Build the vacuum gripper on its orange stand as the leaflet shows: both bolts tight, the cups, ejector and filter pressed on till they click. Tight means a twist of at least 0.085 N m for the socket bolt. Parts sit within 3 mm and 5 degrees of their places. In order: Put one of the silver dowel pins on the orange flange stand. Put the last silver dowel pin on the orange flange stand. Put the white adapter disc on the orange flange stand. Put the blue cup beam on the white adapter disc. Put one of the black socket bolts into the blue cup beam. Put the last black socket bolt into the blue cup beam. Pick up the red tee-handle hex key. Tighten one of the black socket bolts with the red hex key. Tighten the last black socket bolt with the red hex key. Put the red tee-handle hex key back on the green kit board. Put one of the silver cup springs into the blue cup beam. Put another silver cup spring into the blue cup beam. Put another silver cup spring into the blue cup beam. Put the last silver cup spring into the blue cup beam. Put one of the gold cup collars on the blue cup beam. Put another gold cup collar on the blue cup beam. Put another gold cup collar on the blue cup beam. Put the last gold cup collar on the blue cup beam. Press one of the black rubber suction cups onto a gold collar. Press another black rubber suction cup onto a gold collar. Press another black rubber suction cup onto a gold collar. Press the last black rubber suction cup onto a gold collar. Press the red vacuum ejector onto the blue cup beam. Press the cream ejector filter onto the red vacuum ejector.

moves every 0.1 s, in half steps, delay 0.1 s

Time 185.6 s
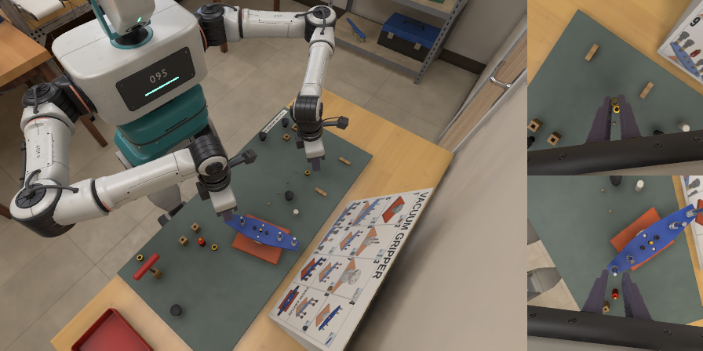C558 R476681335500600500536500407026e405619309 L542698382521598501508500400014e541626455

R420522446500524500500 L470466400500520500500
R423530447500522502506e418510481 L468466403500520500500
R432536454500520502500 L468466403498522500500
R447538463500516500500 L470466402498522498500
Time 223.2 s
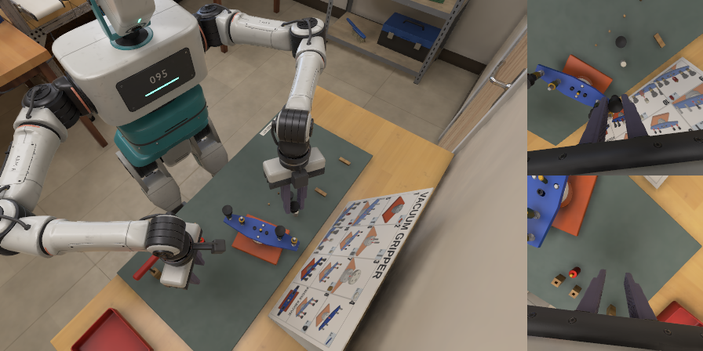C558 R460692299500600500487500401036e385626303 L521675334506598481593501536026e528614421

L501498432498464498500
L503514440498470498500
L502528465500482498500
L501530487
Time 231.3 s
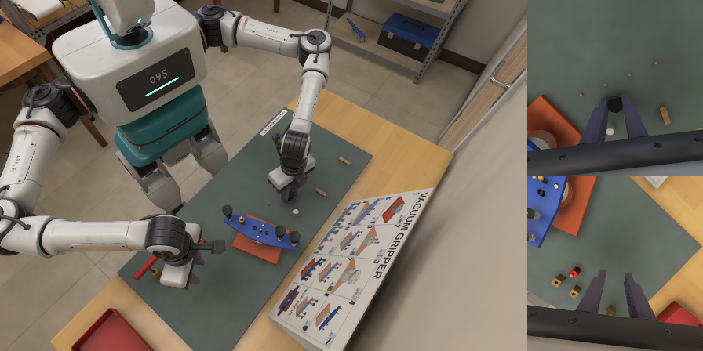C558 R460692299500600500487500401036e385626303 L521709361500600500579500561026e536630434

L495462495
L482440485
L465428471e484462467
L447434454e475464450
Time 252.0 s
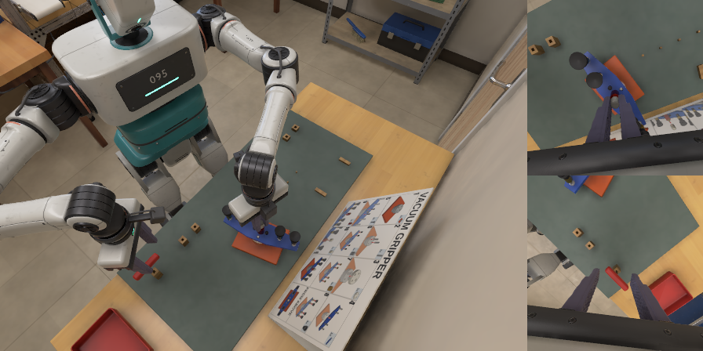C558 R435672303500600500504500400060e362621304 L500683327500600500579500561015e512619401

L500508500
L500508500
L500508500
L500508500
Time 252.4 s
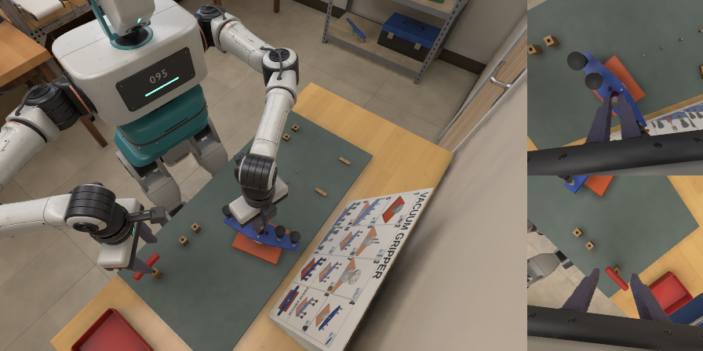C558 R435672303500600500504500400060e362621304 L500685327500600500579500561015e512620401

hold
hold
L500500500
hold
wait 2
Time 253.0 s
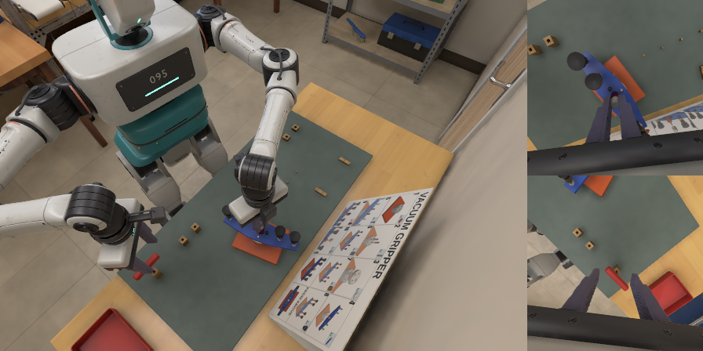C558 R435672303500600500504500400060e362621304 L500685327500600500579500561015e512620401

L500500500500500500514
hold
hold
hold
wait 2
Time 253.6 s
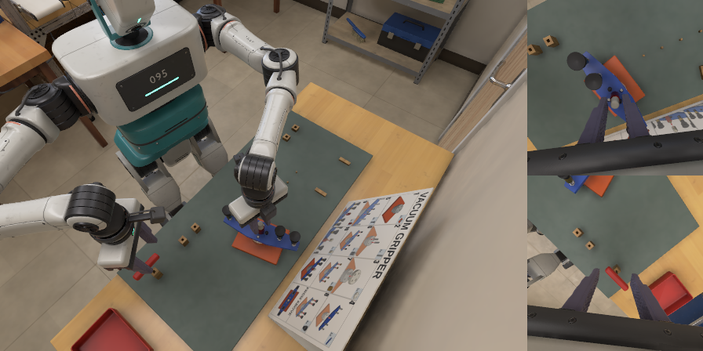C558 R435672303500600500504500400060e362621304 L500685327500600500579500561029e512620401

hold
L500490500
L500476500
L501450506
L502432518
L508438547
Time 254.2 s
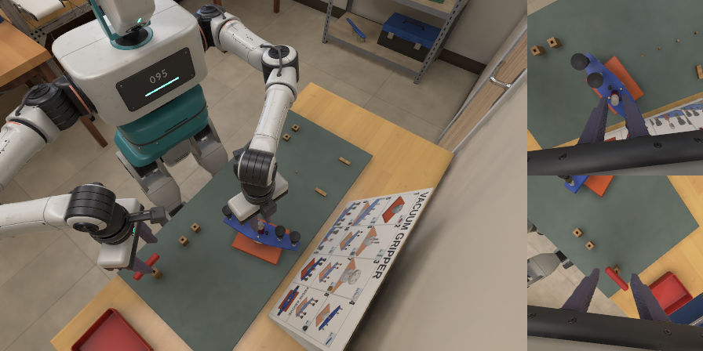C558 R435672303500600500504500400060e362621304 L500679328500600500579500561029e512617402

L511460577
L514476593
L515482595502500500540
L513486594502500502540
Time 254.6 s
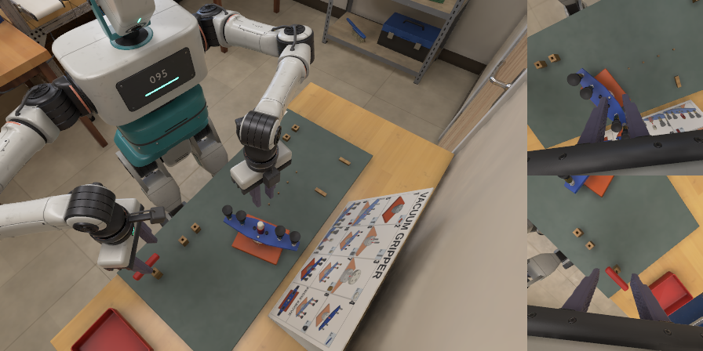C558 R436672303500600500504500400060e362621304 L502669342500600499579500561029e523612414

L511490588502500502540
L510492565502500502540
L505494540502500502522
L502498518
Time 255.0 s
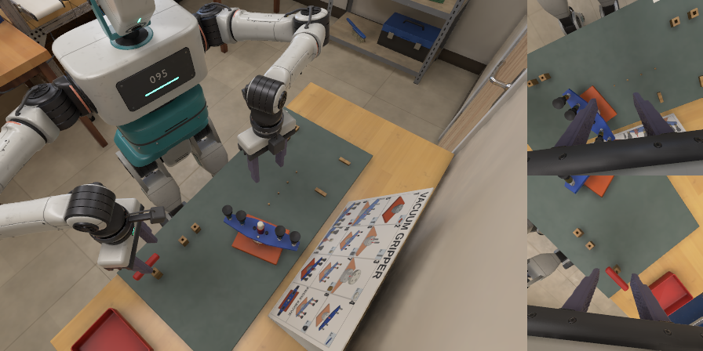C558 R435672303500600500504500400060e362621304 L505666360500600499579500561077e532611429

hold
L500502502
hold
hold
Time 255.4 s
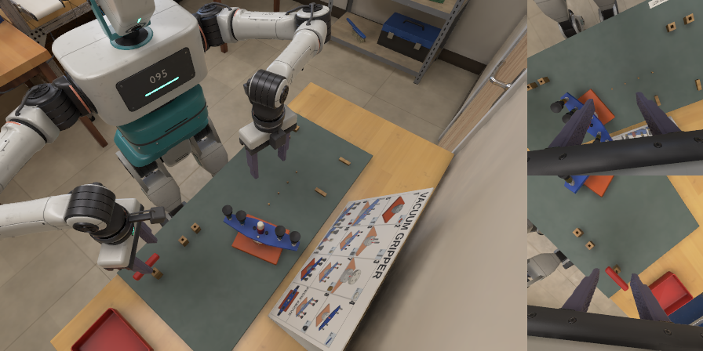C558 R435672303500600500504500400060e362621304 L505666362500600500579500561080e533611431

hold
hold
hold
hold
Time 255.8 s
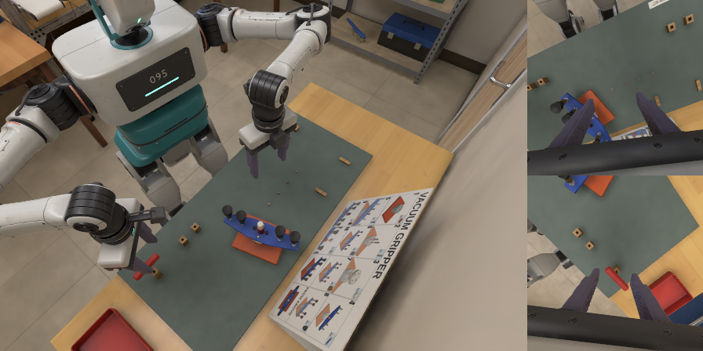C558 R435672303500600500504500400060e362621304 L505666362500600500579500561080e533611431

hold
hold
hold
hold
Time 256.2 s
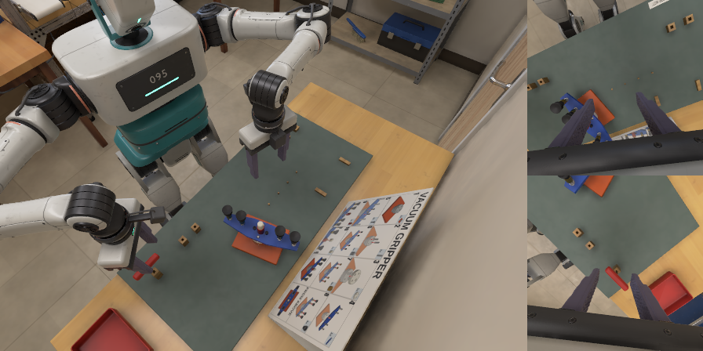C558 R435672303500600500504500400060e362621304 L505666362500600500579500561080e533611431

done
